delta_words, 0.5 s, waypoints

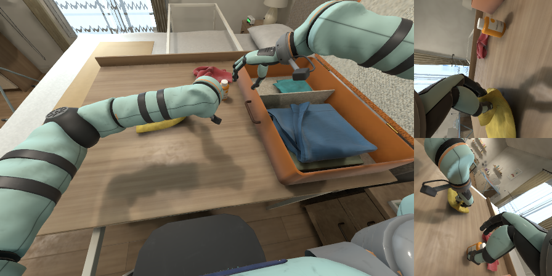R 123 256 376, -12 98 15, -88 -18 44, 48, tips 13 9 105, 18 70 105, 3 69 106. L -79 358 364, -54 84 11, -6 9 -99, 3, tips 14 -31 104, 18 -48 105, 3 -47 105. Base. Head -9 46. Camera 429, 2 84 55, 100 -3 0

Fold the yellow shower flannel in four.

R right 0 open 1t500501500i500500500m500499500 L right 18 down 26 away 3 tipnear 1 tipleft 3 close 3t501491497i500507498m500503499 B500500500
